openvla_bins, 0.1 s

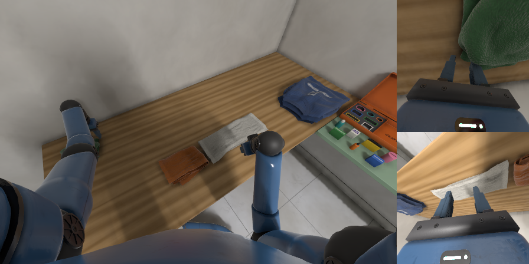R 220 71 700, 3 17 99, -97 26 -2, 48. L -571 23 885, -6 57 82, -97 17 -19, 35. Base. Head 3 54. Camera 1572, 0 -58 -81

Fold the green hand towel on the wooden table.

128 128 128 128 128 128 130 128 131 131 128 128 128 95 128 128 128 128 128
